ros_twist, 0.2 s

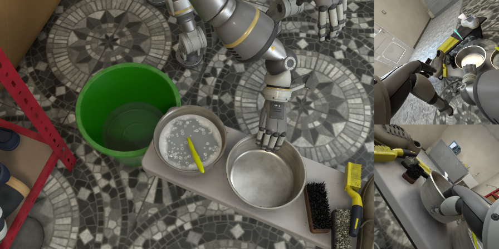R 664 -155 51, 25 -22 -94, 84 -44 32, 0, tips 14 40 105, 18 49 106, 2 48 105, -10 48 101, -23 51 91. L 542 -51 335, 0 0 -100, -100 0 0, 81, tips 13 10 103, 18 -89 104, 3 -89 105, -11 -90 102, -24 -88 86. Camera 971 -497 1052, -40 16 -90, 40 92 -1

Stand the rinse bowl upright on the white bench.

right_twist: {linear: {x: -0.005, y: 0.003, z: -0.063}, angular: {x: 0.09, y: 0.05, z: 0.00}}
right_gripper: {position: 0.000}
right_thumb: {thumb_x: 0.000, thumb_y: 0.000, thumb_z: 0.000}
right_index: {index_x: 0.000, index_y: 0.000, index_z: 0.000}
right_middle: {middle_x: 0.000, middle_y: 0.000, middle_z: 0.000}
right_ring: {ring_x: 0.000, ring_y: 0.000, ring_z: 0.000}
right_little: {little_x: 0.000, little_y: 0.000, little_z: 0.000}
left_twist: {linear: {x: 0.000, y: 0.000, z: 0.000}, angular: {x: 0.00, y: 0.00, z: 0.00}}
left_gripper: {position: 0.081}
left_thumb: {thumb_x: 0.000, thumb_y: 0.000, thumb_z: 0.000}
left_index: {index_x: 0.000, index_y: 0.000, index_z: 0.000}
left_middle: {middle_x: 0.000, middle_y: 0.000, middle_z: 0.000}
left_ring: {ring_x: 0.000, ring_y: 0.000, ring_z: 0.000}
left_little: {little_x: 0.000, little_y: 0.000, little_z: 0.000}
